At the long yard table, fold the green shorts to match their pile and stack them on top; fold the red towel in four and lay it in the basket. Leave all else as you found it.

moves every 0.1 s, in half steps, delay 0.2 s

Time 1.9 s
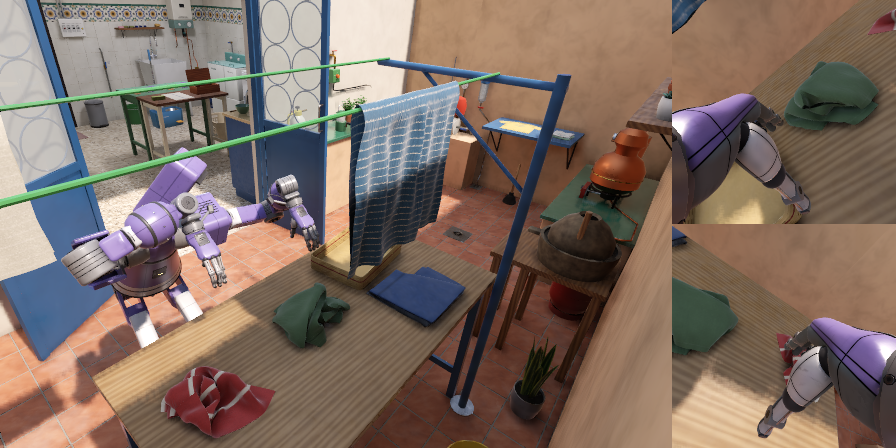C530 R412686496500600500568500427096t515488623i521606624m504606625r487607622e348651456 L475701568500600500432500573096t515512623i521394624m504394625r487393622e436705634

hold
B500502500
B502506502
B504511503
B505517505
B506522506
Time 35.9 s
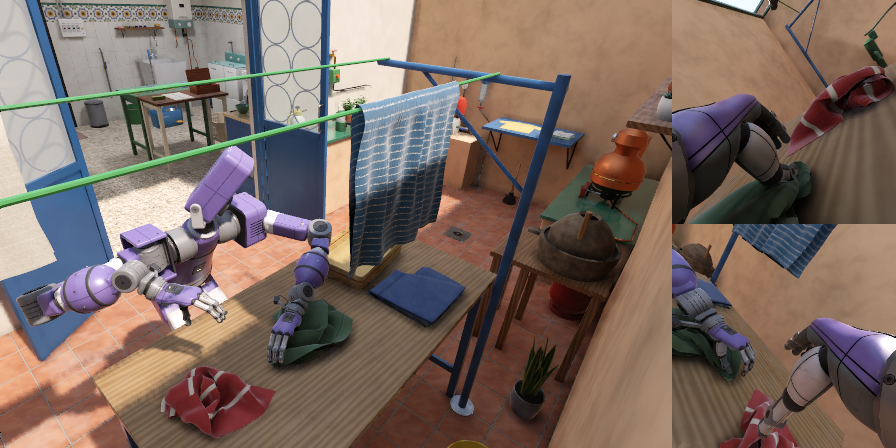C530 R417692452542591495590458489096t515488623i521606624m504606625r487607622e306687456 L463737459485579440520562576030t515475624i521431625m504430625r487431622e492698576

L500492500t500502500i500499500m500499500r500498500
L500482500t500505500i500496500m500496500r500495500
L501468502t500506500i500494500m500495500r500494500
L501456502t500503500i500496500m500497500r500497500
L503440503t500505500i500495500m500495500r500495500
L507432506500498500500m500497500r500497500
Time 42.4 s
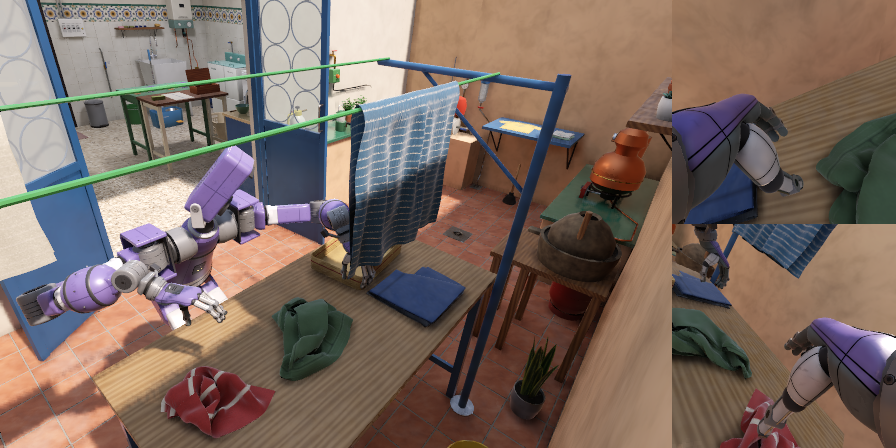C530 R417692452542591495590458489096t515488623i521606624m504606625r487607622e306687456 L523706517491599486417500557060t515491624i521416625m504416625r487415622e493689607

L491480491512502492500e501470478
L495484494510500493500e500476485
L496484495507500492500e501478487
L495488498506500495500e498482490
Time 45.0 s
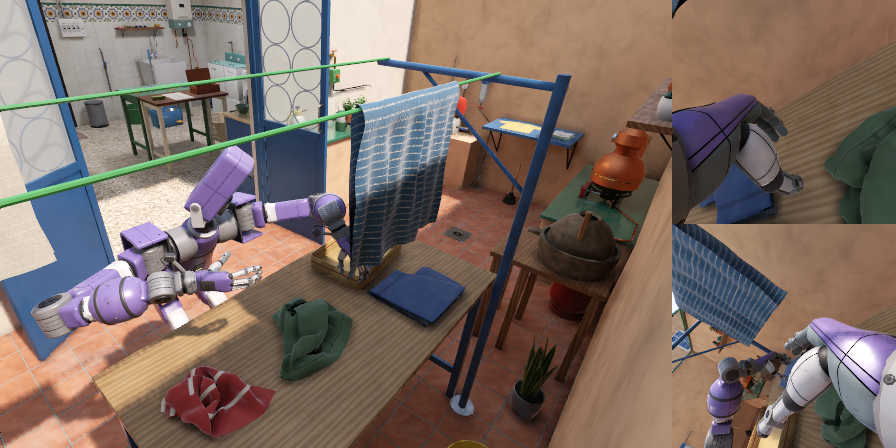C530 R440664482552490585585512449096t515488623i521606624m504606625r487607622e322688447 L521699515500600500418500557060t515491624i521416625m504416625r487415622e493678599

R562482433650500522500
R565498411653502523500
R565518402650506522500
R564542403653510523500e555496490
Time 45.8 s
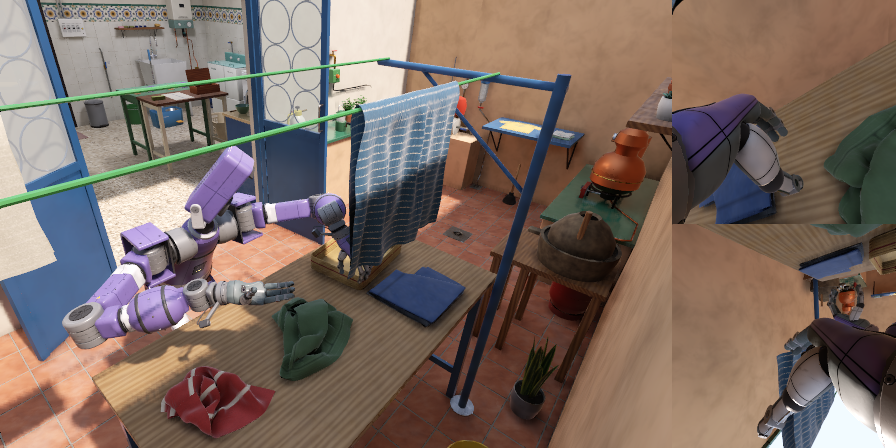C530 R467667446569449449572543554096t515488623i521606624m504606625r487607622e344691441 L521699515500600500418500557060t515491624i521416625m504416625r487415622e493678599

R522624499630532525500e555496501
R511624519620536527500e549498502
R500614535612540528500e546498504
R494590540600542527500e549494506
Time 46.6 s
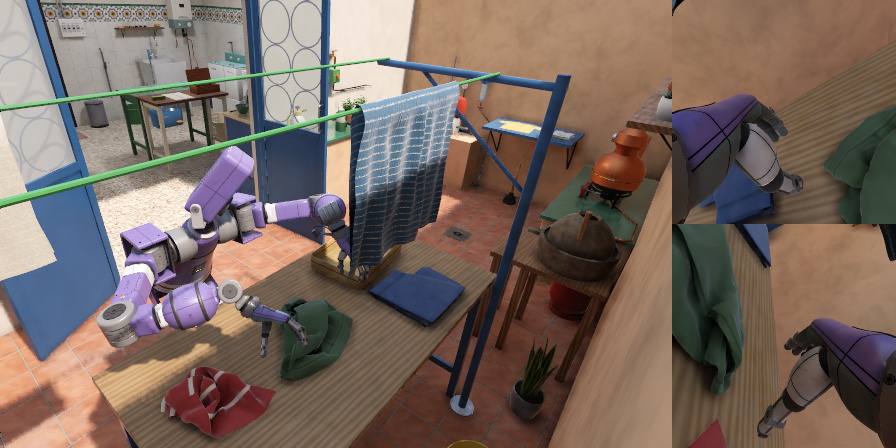C530 R471716449523585454597485520096t515488623i521606624m504606625r487607622e365690442 L521699515500600500418500557060t515491624i521416625m504416625r487415622e493678599

R500476515544530511500e526476508
R500480515535524510500e519478507
R500480515528520509500e519480507
R499484513523516507500e516486506
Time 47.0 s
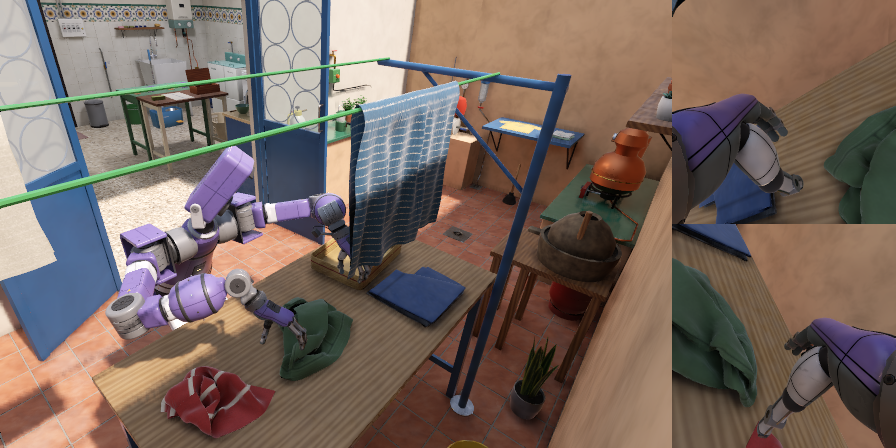C530 R470713453506599484599493491096t515488623i521606624m504606625r487607622e372684444 L521699515500600500418500557060t515491624i521416625m504416625r487415622e493678599

R500488509517510503500e511490504
R500494504508504503500
R499498503503502501500
hold
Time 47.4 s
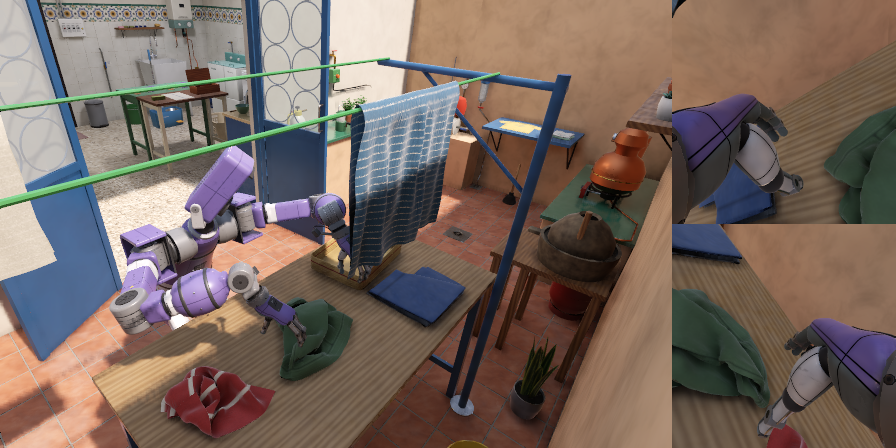C530 R470710456500600499598500480096t515488623i521606624m504606625r487607622e375681445 L521699515500600500418500557060t515491624i521416625m504416625r487415622e493678599

hold
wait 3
R499500498
hold
hold
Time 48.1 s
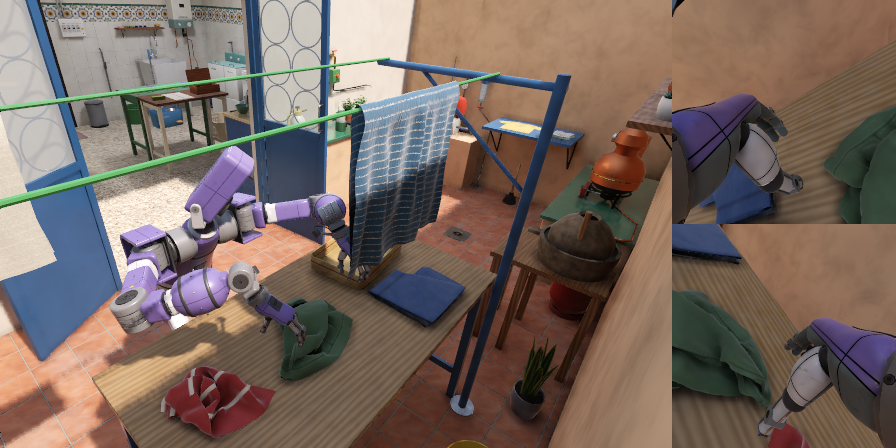C530 R470709457500600500598500480096t515488623i521606624m504606625r487607622e375680445 L521699515500600500418500557060t515491624i521416625m504416625r487415622e493678599

hold
R502502499t500503501i500498501m500499500r500499500
R504504500t500510503i500495502m500497501r500495500
R506508499500498500500t500504501i500496501m500495500
R508510499500496500500t500510502i500494501r500494500
R511516500500496500500t500499499i500501499m500500499r500499500
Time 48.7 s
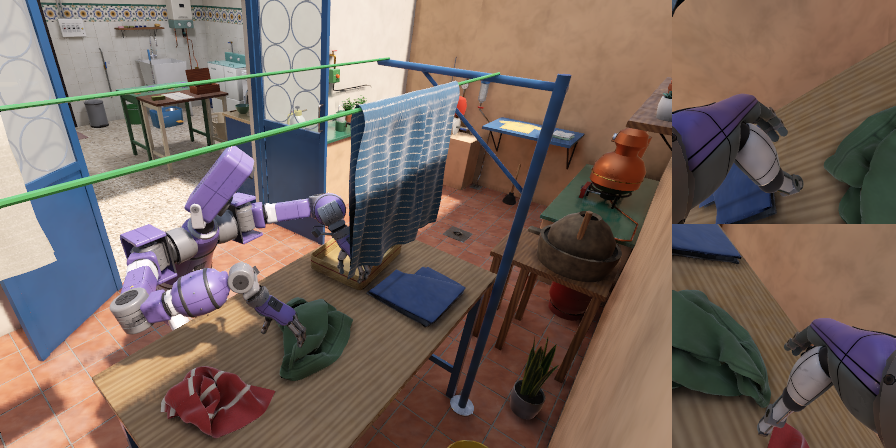C530 R470710456500600500598500480096t515491624i521604625m504605625r488605622e375681445 L521699515500600500418500557060t515491624i521416625m504416625r487415622e493678599

R513520499500496500500t500502500i500499499m500496500r500495500
R513524499t500501499i500497498m500490500r500495500
R512526497500498500500t500506499m500488500r500493500
R512528497500498500500t500510500i500497498m500488500r500490500
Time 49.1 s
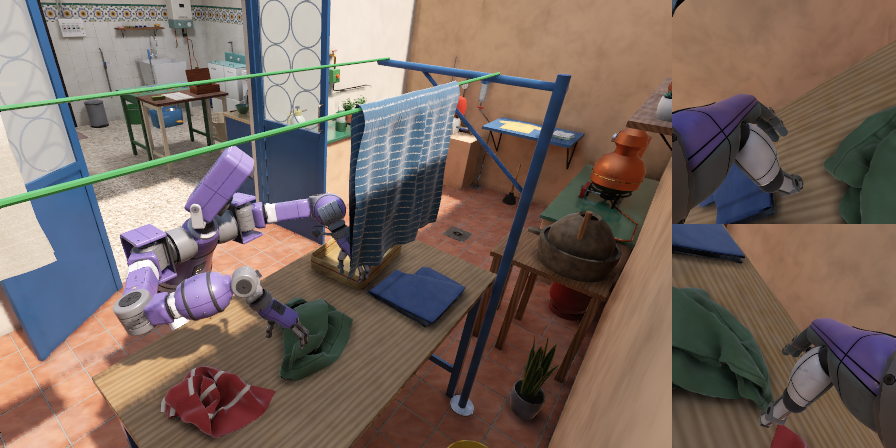C530 R472713456500600500598500483088t515496625i521596627m504602625r488600622e377682446 L521699515500600500418500557060t515491624i521416625m504416625r487415622e493678599

R510528498500498500500t500511500i500494499m500494500r500493500
R511530500500498500500t500506500i500490500m500495500r500490500
R511532500t500505500i500489500m500493500
R511536500t500509500i500490500m500489500r500490500
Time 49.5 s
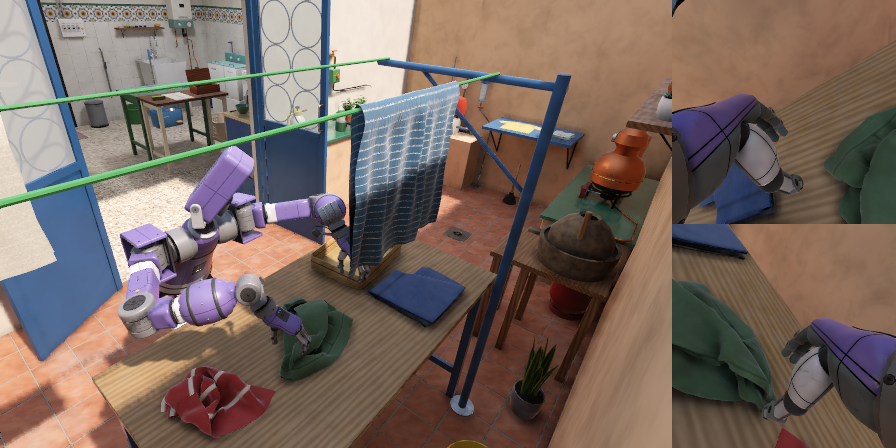C530 R475719456500600500599500484068t515506625i521590625m504588625r488589622e378685446 L521699515500600500418500557060t515491624i521416625m504416625r487415622e493678599

R510536498t500509500i500496500m500497500r500495500
R508536499t501523497i500489499m500495499r500495500e503512501
R506532499t499500500i500496500m500496500r500497500e503508501
R504526500t500501500i500495500r500495500
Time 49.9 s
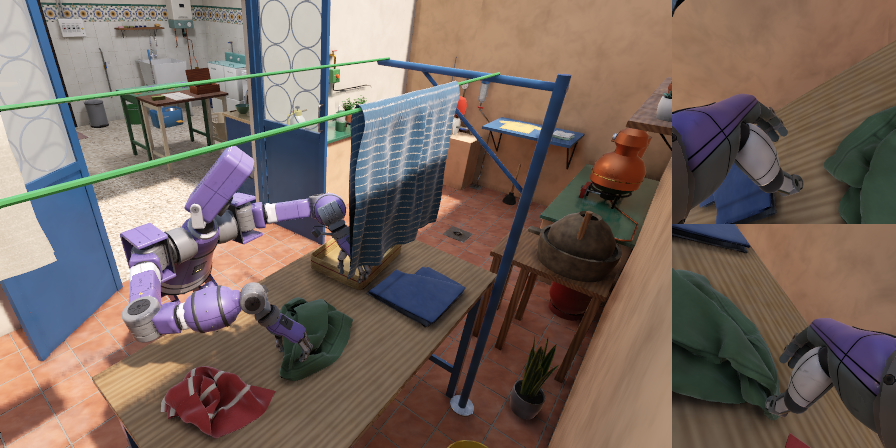C530 R477727455500600500599500484047t515516625i521578626m504580625r488579622e380690446 L521699515500600500418500557060t515491624i521416625m504416625r487415622e493678599

R504516498t499497501m500496500r500495500
Rt500503500i500498500m500499500r500496500
Rt501512498i500493499m500497499
Rt500501500i501500500m500498500r500499500
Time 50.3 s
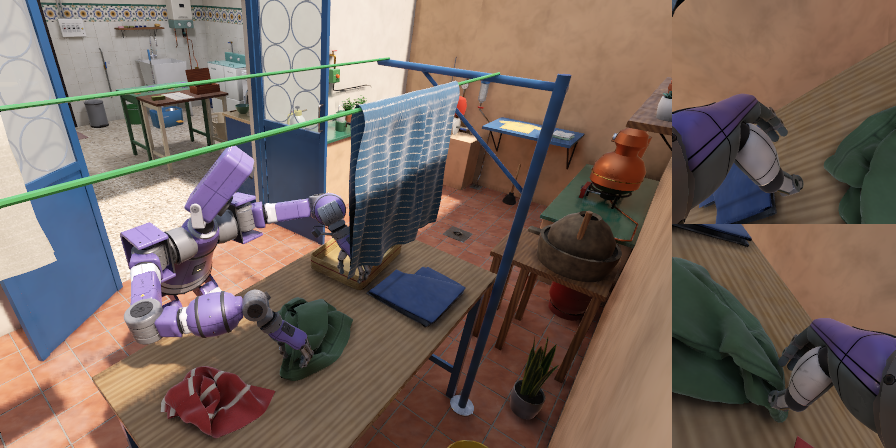C530 R478732455500600500599500484037t515521624i521572625m504574625r488574622e381691446 L521699515500600500418500557060t515491624i521416625m504416625r487415622e493678599

Rt500503500i500498500
Rt499495501i500503501m500499501
R500502500t500498500i500501500m500498500r500499500
R500508500500498500500
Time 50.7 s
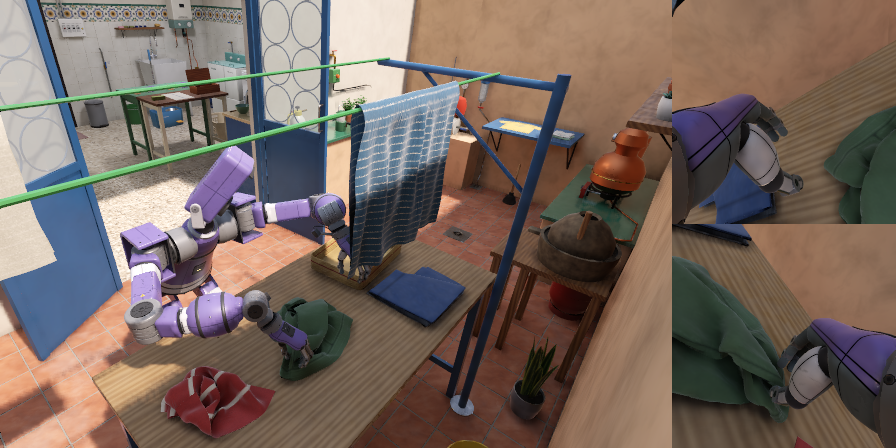C530 R478732455500600500599500484030t515526624i521569625m504572625r488572622e381691446 L521699515500600500418500557060t515491624i521416625m504416625r487415622e493678599

R498516501t500499500r500499500
R500518500
R500516500
R500510500
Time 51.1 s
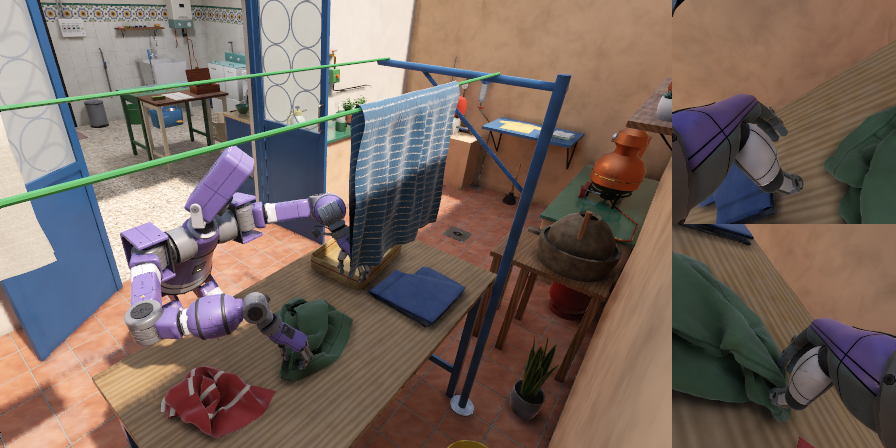C530 R478734455500600500599500485032t515524624i521570625m504570625r488571622e380692446 L521699515500600500418500557060t515491624i521416625m504416625r487415622e493678599

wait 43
Rr500499500
Rt500502500i500499500r500495500
Rt501518496i500491498m500495499
Rt503532489i499482495m500491497r500496500
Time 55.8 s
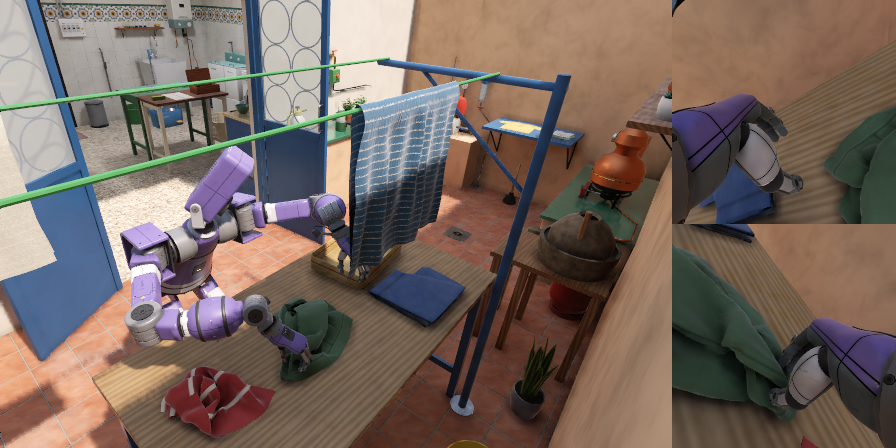C530 R478736455500600500599500485032t515523624i521570625m504570625r488571622e380693446 L521699515500600500418500557060t515491624i521416625m504416625r487415622e493678599

Rt504538483i499478492m500488496r500497500
Ri499483494m500489497r500495500
Rt503519490i499485494
Rt504518491i499483494m500494499r500496500
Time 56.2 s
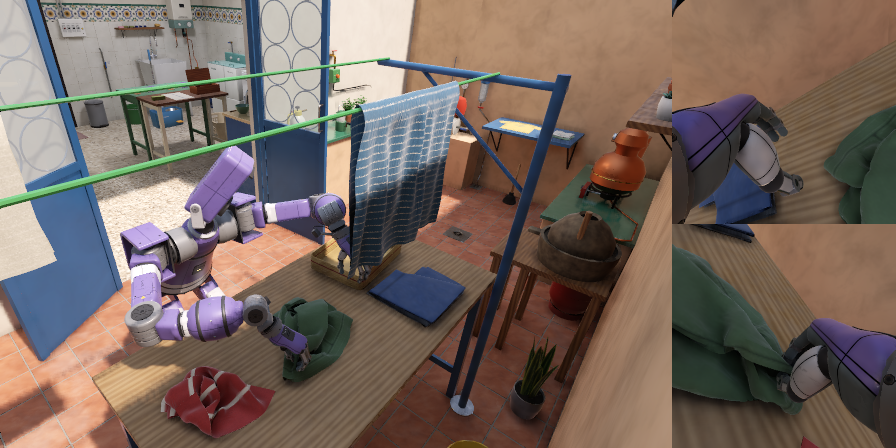C530 R478736455500600500599500485000t515547617i521560623m504560622r488564622e380693446 L521699515500600500418500557060t515491624i521416625m504416625r487415622e493678599

Rt504519490i500481493m500493498r500496500
Rt505520490i500480493m501492498r500496500
Rt505521489i500479492r500496500
Rt504522488i499478491m501491497r500497500
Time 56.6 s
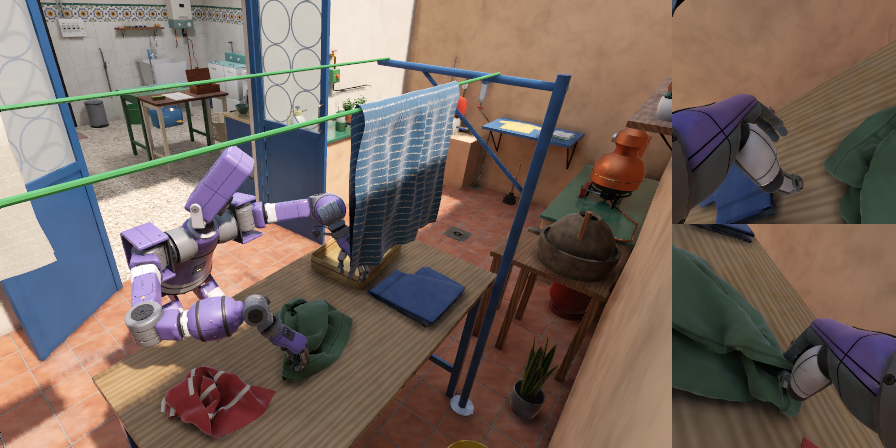C530 R478736455500600500599500485000t515548618i521560624m504558623r488560622e380693446 L521699515500600500418500557060t515491624i521416625m504416625r487415622e493678599

Rt505523487i500477490m500490496r500497500
Rr500497500
Rt505524486i501476490
Rm501490496
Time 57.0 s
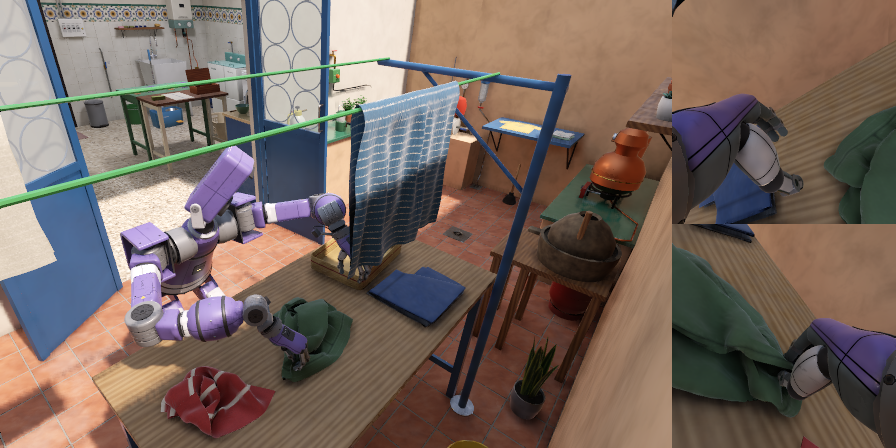C530 R478736455500600500599500485000t514548619i518560625m504557624r488556622e380693446 L521699515500600500418500557060t515491624i521416625m504416625r487415622e493678599

hold
Rt507525486r500499500
Ri504475489m501489495
Rt507526485r500499500
Ri503474489r500499500
Rr500499500 Lr500501500
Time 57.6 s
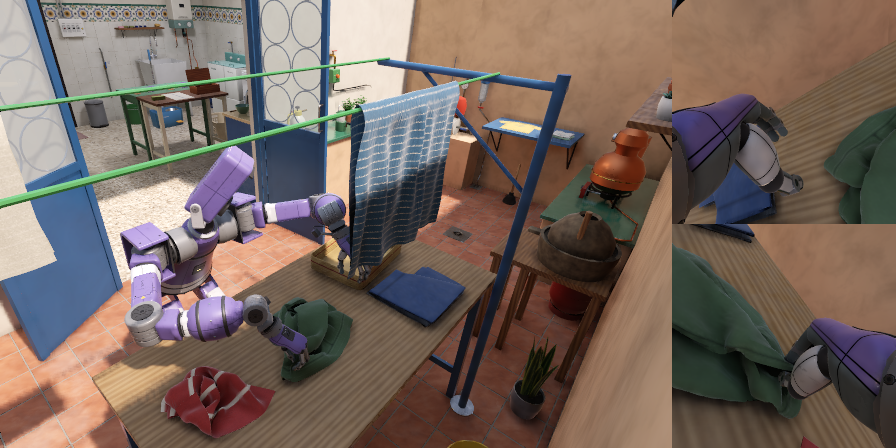C530 R478736455500600500599500485000t514548619i517560625m504557625r488554622e380693446 L521699515500600500418500557060t515491624i521416625m504416625r487415622e493678599

R500496500m501489495 L500502500500498500500
R501490497500502500500r500499500 L500506500500496500500t500498500i500501500r500502500
R502478495500504500500t505526484i498474488m501489495 L497512499500496500500m500501500
R501468493500506500500 L497516499500494500500t500497500i500503500m500503500r500503500
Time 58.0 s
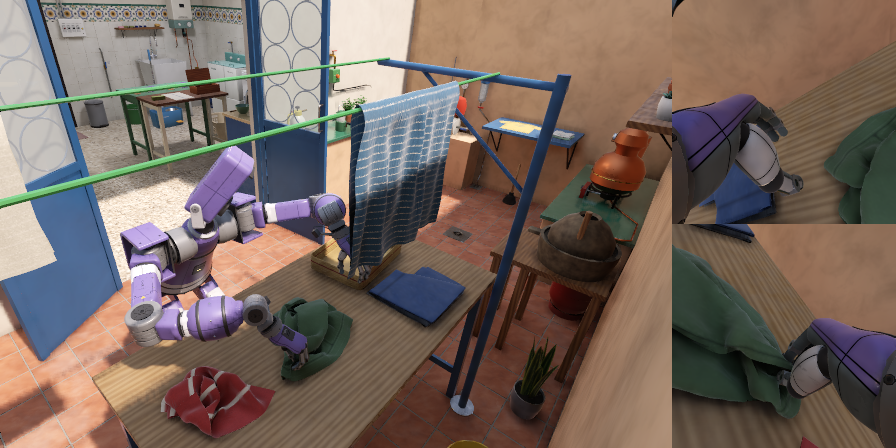C530 R478735455500600500599500485000t516548620i521559626m504556625r488553622e380693446 L521700515500600500417500556060t515491624i521416625m504416625r487416622e493678599

R498464490500508500500i498474488r500499500 L497520499500492500500t500495500m500501500
R496460486500510500500t504527484 L497524497500490500500t500490500i500506500m500502500r500503500
R494460481500512500500 L497526497500490500500t500499500i500501500m500501500
R491462475500514500500 L496528495500488500500t500493500i500505500m500503500r500502500
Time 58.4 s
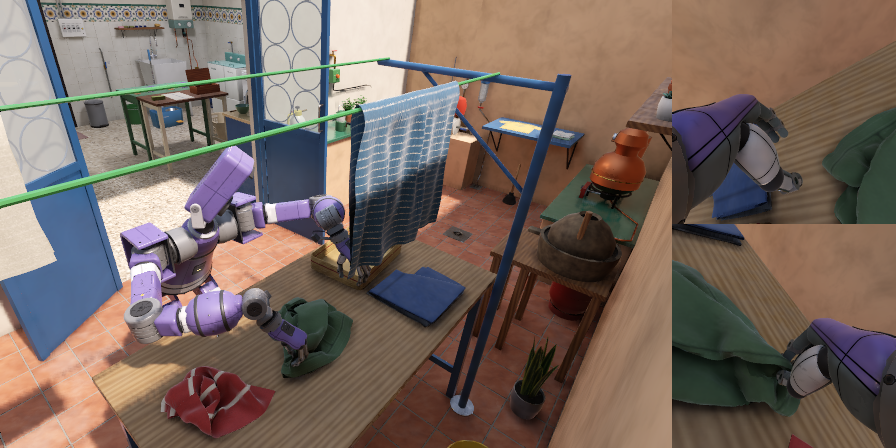C530 R478728453500600500598500480000t516548620i522558626m504555625r488552622e381690446 L521703515500600500415500552054t515487624i521419625m504418625r487418622e493680599

R489466472500514500500i498474488r500499500 L498528495500488500500t500502500i500500501m500502500
R486468469500514500500m501489495e488478497 L498526495500490500500t500498500i500501500m500501500r500502500
R482474466500514500500e485480496 L498524495500492500500t500503500m500502500
R482476464500514500500m501488494 L496524495500492500500t500501501m500503500
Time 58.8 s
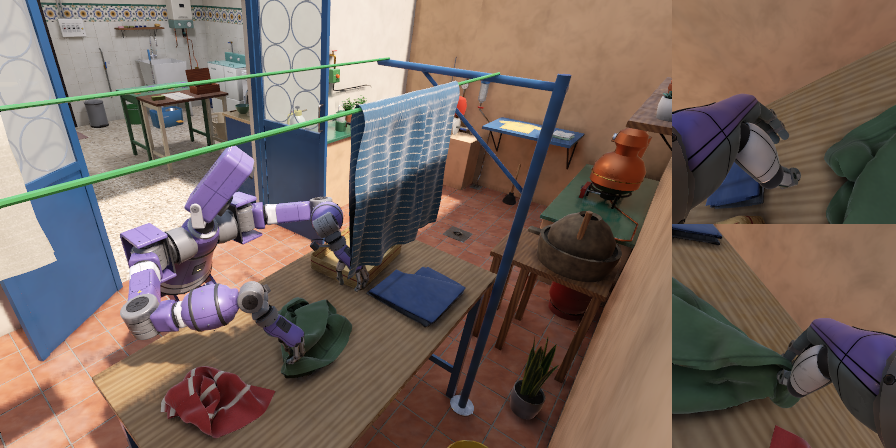C530 R476721448500600500596500470000t515549620i522559626m503555625r488551622e380687446 L520709514500600500411500545046t515482624i521422626m504420625r487420622e493682598

R480482465500512500500 L498520495502492499500t500498500i500502500m500501500
R477484464500512500500t505527483 L499520494502494499500t500500501i500501500m500502500r500501500
R478488466500512500500i498473487 L499516494500496500500m500501500
R482492471500510500500 L498514496500496500500t500501500
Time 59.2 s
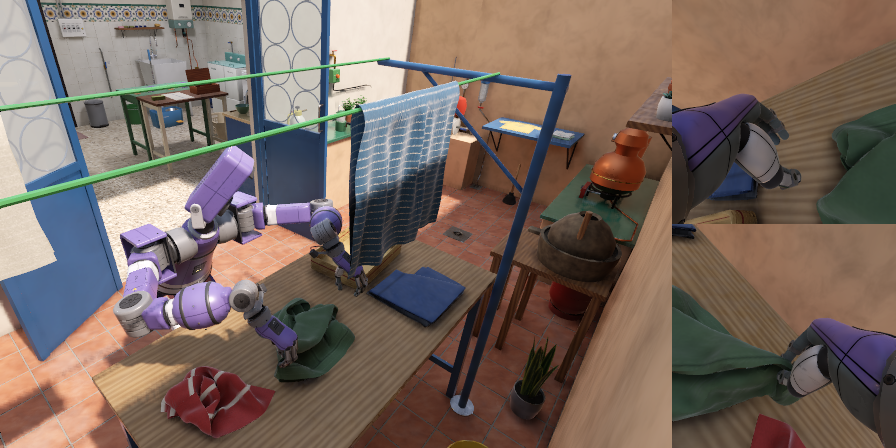C530 R472716440500600500592500461000t515549620i522559626m502555625r488551622e376683445 L519714513500600500408500539045t515483624i521423625m504422625r487422622e494683596

R488496479500508500500 L498510496500496500500
R492498488
R498498495 L502502499
hold
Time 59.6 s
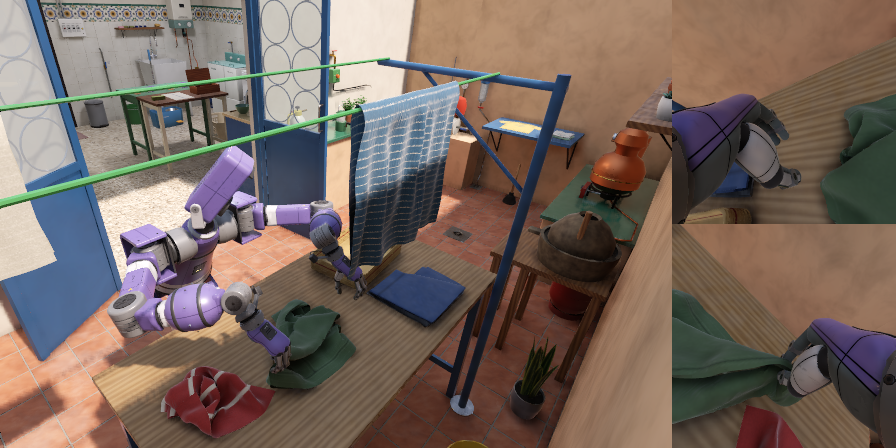C530 R468714435500600501589500455000t515549620i521559626m502555625r488551622e373683444 L519717512500600500407500537045t515483624i521424625m504423625r487422622e494685595

R500500500 L500500500
hold
hold
hold
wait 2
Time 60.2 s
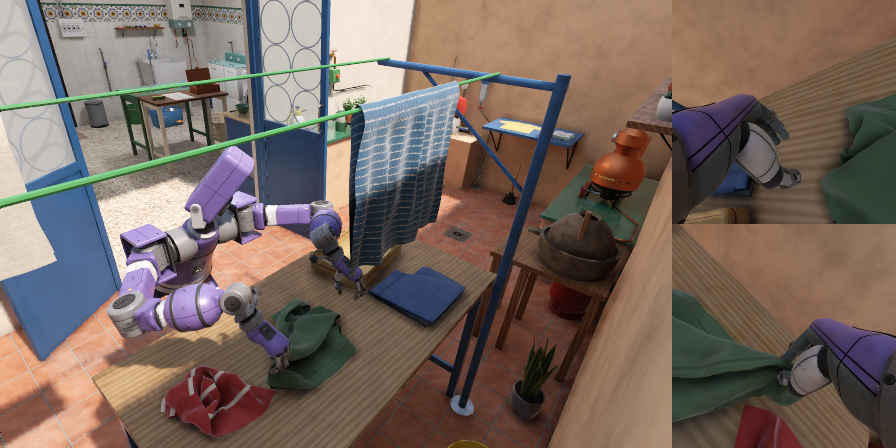C530 R468714434500600500589500455000t515549620i521559626m502555625r488551622e373683444 L519717512500600500407500537045t515483624i521424625m504423625r487422622e494685595

L501500493500502500500
L502500486500504500500
L503502472500508500500e500494485
L504502461500514500500
L506504451499518498500
L506508445500518500500
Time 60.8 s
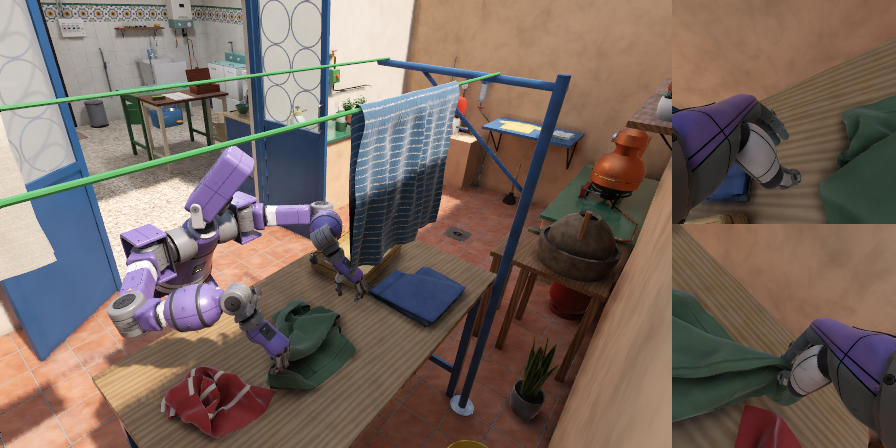C530 R468714435500600500589500455000t515549620i521559626m502555625r488551622e373683444 L520717508500600500408500540045t515483624i521424625m504423625r487422622e494684593

L505510443498518501500
L507512442498518501500
L507514444499518498500
L506516445499518498500
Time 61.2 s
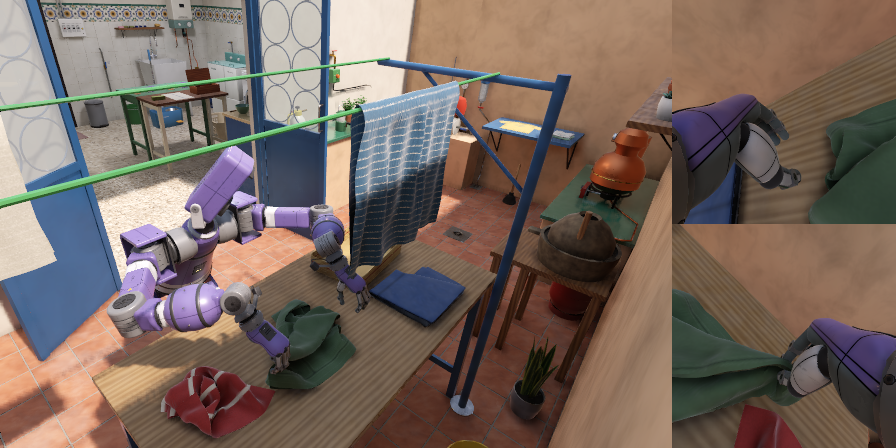C530 R468714434500600500589500455000t515549620i521559626m502555625r488551622e373683444 L521718497500600500414500552045t515483624i521424625m504423625r487422622e494685584

L506524447499516498500
L506528451497516499500
L505530458498512501500
L504528465500510500500
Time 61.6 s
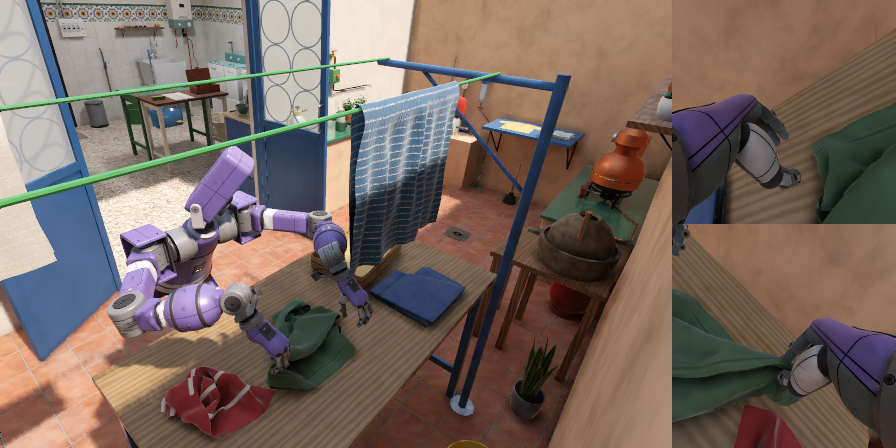C530 R468714434500600500589500455000t515549620i521559626m502555625r488551622e373683444 L523723484500600500423500564045t515483624i521424625m504423625r487422622e492688572

L503520477e493502485
L501514487499504498500
hold
hold
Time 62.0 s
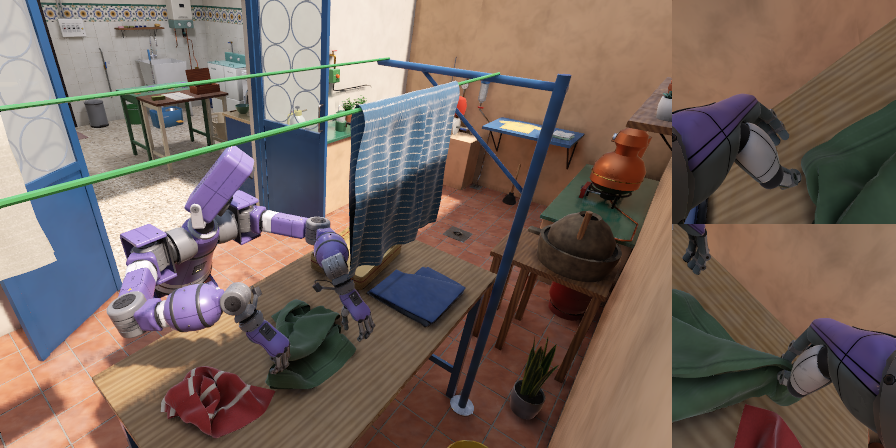C530 R468714434500600500589500455000t515549620i521559626m502555625r488551622e373683444 L523728478500600500427500568045t515483624i521424625m504423625r487422622e490689568

L500500500
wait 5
L499504498
L498508496
L497516493501500502500
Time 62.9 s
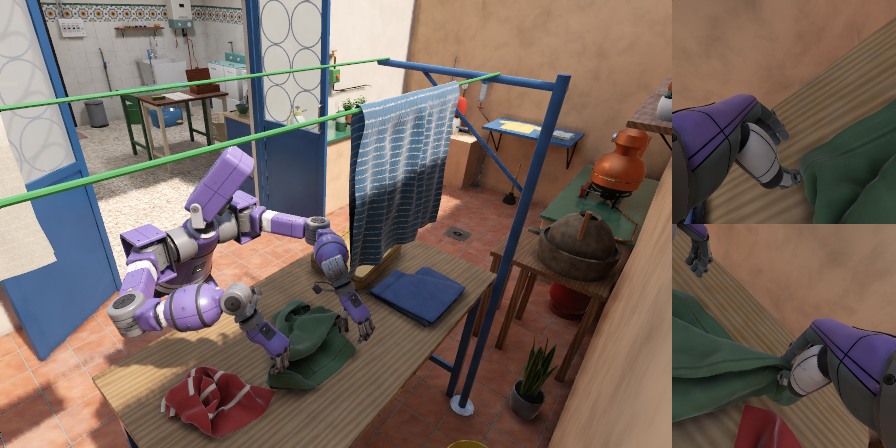C530 R468714434500600500589500455000t515549620i521559626m502555625r488551622e373683444 L523729477501600500428501569045t515483624i521424625m504423625r487422622e490689568

L496522491
L497530493
L499534498
L500532500
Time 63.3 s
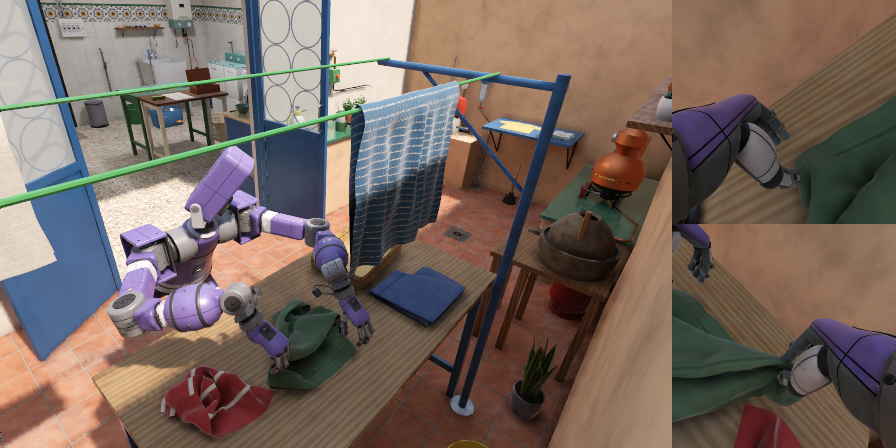C530 R468714434500600500589500455000t515549620i521559626m502555625r488551622e373683444 L523732475500600500428500569045t515483624i521424625m504423625r487422622e490691566

L500528500
L500520500
L500514500
hold
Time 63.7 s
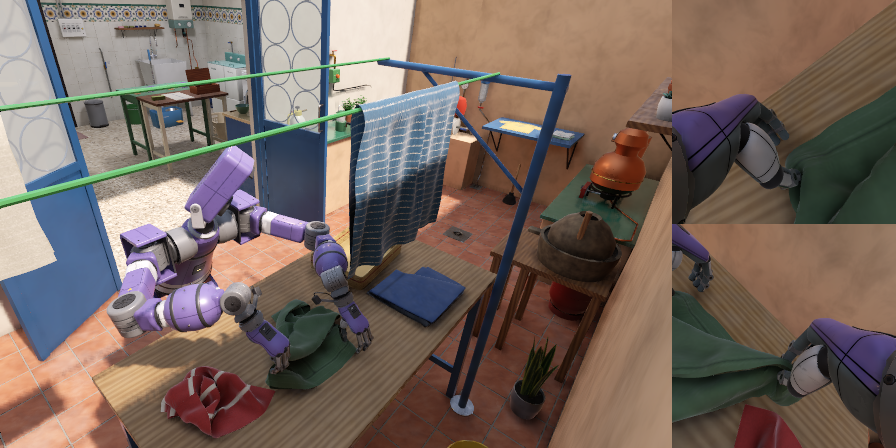C530 R468714434500600500589500455000t515549620i521559626m502555625r488551622e373683444 L523738475500600500428500569045t515483624i521424625m504423625r487422622e490694566

hold
L500500500
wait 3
L500504500
L500508500
L500510500
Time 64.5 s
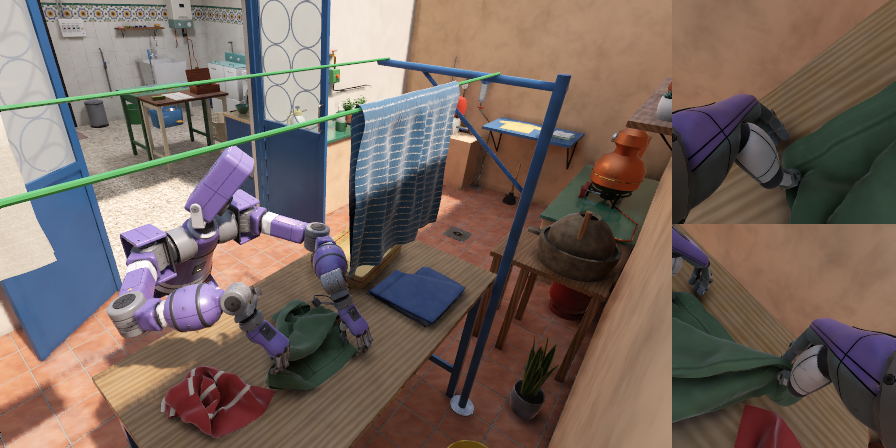C530 R468714434500600500589500455000t515549620i521559626m502555625r488551622e373683444 L523740475500600500428500569045t515483624i521424625m504423625r487422622e490695566

L500508500
L498510501
L498510501
L500510500
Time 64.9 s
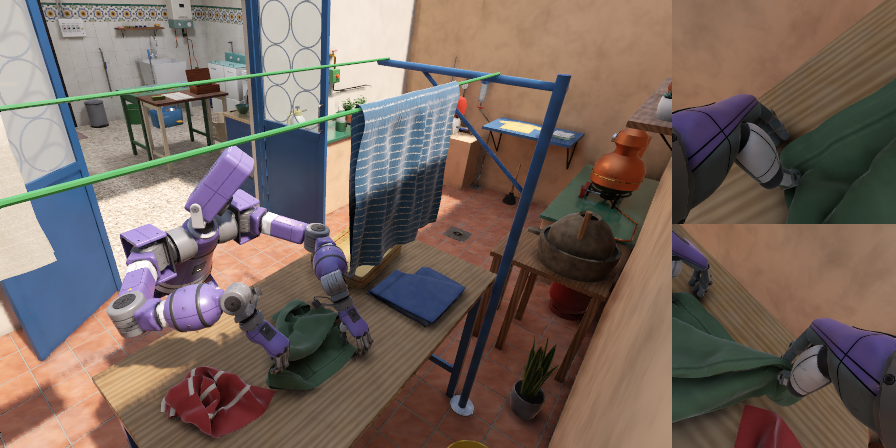C530 R468714434500600500589500455000t515549620i521559626m502555625r488551622e373683444 L523742475500600500428500569045t515483624i521424625m504423625r487422622e490696566

L500510500
L500500500
hold
hold
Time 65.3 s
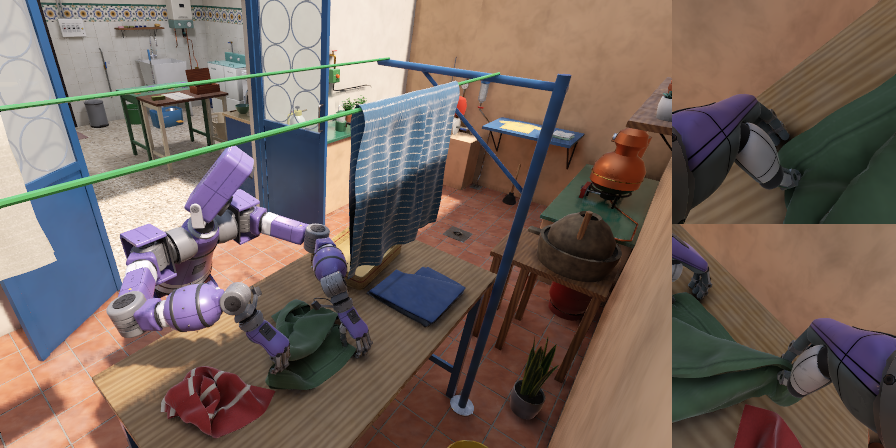C530 R468714435500600500589500455000t515549620i521559626m502555625r488551622e373683444 L522743475500600500428500569045t515483624i521424625m504423625r487422622e490697566

hold
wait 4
Lr500504500
Lt500492499i500504500m500502500r500506500
Lt500498500i500501500r500502500
